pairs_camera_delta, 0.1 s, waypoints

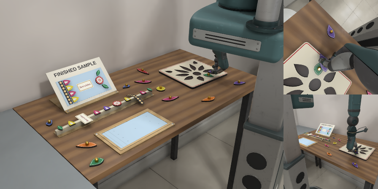R 328 -108 1500, -38 48 79, 50 83 -26, 0, tips 46 46 119, 20 45 119, 5 40 64. Base. Camera 671, 0 -88 -48

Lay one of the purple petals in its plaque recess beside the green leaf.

position x=-4 y=-14 z=+26 rotation rx=+0.2 ry=-8.4 rz=-4.9 thumb thumb_x=-1 thumb_y=+1 thumb_z=+0 index index_x=+0 index_y=+0 index_z=+0 middle middle_x=+0 middle_y=+0 middle_z=+0 | base forward=+1 left=+0 turn_left=-0.1
